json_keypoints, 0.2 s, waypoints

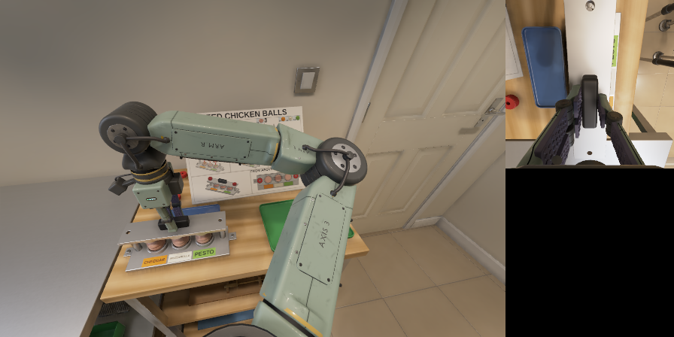R 548 134 104, 0 0 -100, -100 1 0, 20. Base. Camera 242 -14 475, 79 -13 -60, -17 -99 0
{"arm": {"points": [547.8, 133.8, 224.4, 567.5, 133.5, 104.3, 527.9, 133.8, 104.4]}, "base": [0.0, 0.0, 0.000]}

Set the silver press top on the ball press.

{"arm": {"points": [548.4, 133.7, 213.6, 561.9, 133.4, 93.6, 534.0, 133.8, 93.6]}, "base": [-0.4, -0.2, 0.000]}
